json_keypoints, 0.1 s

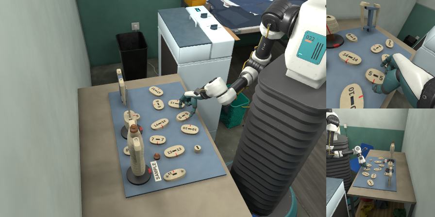R 288 -383 59, 34 -5 -94, -12 -99 1, 42, tips 15 8 124, 15 86 125, 6 44 74, -10 40 66, -21 39 60. Base. Camera 1060 233 979, -52 -52 -68, -71 70 0
{"arm": {"points": [248.1, -377.7, 171.8, 292.3, -352.6, 58.8, 284.7, -414.3, 59.2], "thumb": [14.6, 7.9, 124.0], "index": [14.5, 86.3, 125.2], "middle": [6.2, 43.7, 74.3], "ring": [-9.8, 40.0, 66.0], "little": [-21.1, 39.0, 59.9]}, "base": [0.0, 0.0, 0.000]}

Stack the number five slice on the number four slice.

{"arm": {"points": [245.8, -382.2, 170.7, 290.3, -356.6, 57.9, 282.7, -417.9, 57.9], "thumb": [14.6, 8.1, 124.0], "index": [14.7, 86.5, 125.2], "middle": [6.2, 43.7, 74.4], "ring": [-9.9, 40.1, 65.6], "little": [-20.8, 39.0, 59.9]}, "base": [-0.2, -0.2, 0.000]}
